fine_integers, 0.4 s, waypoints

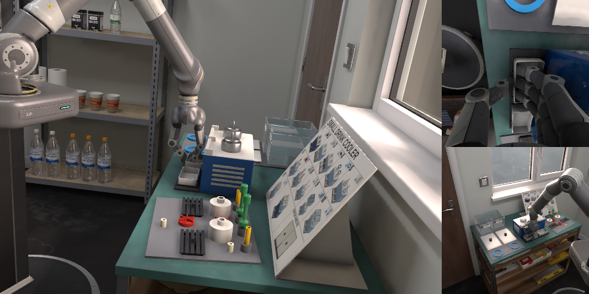R 448 354 42, 9 0 -100, 91 40 8, 0, tips 0 -13 176, 30 8 179, 0 9 178, -30 10 178. Base. Camera 1107 -781 507, -41 86 -31, 88 46 11
44837,35376,4240,16842,25663,744,0,0,-1294,17579,3034,848,17853,0,909,17847,-3034,1001,17806,0,0,0

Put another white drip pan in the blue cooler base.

44752,35106,4040,17075,25952,1181,18,0,-615,17294,3034,485,17727,0,438,17663,-3034,667,17691,0,0,0
